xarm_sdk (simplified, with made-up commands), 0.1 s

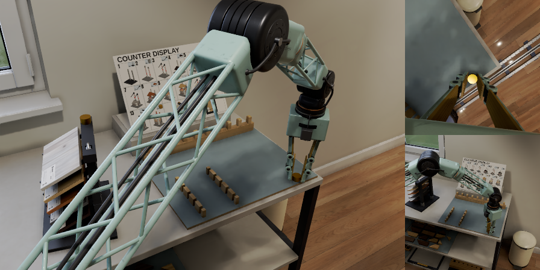R 393 -900 37, 0 0 -100, -71 -71 0, 29. Base. Camera -311 -94 809, 73 -44 -53, -50 -86 2
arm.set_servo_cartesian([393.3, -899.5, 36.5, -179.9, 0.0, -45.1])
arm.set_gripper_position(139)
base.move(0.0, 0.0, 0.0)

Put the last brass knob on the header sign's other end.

arm.set_servo_cartesian([393.7, -898.4, 49.0, -179.9, 0.0, -44.8])
arm.set_gripper_position(77)
base.move(0.0, 0.1, 0.0)
